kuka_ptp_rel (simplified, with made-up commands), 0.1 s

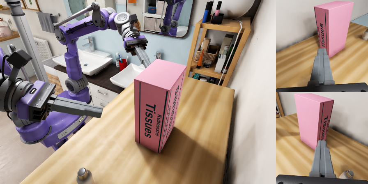R joints 22 6 63 70 58 96, 585 -207 1384, 76 54 -36, 59 -81 3, 0. L joints -1 1 64 61 36 111, 586 45 1384, 76 -53 -37, -57 -82 0, 0. Torso joints 314. Camera 789 -370 1626, -40 69 -61, 86 51 0

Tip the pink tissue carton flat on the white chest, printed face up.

R: PTP_REL {A1 -0.53, A2 0.17, A3 -0.51, A4 -0.39, A5 -1.54, A6 0.67}
L: PTP_REL {A1 -0.45, A2 0.95, A3 -0.44, A4 -0.30, A5 -0.39, A6 0.38}
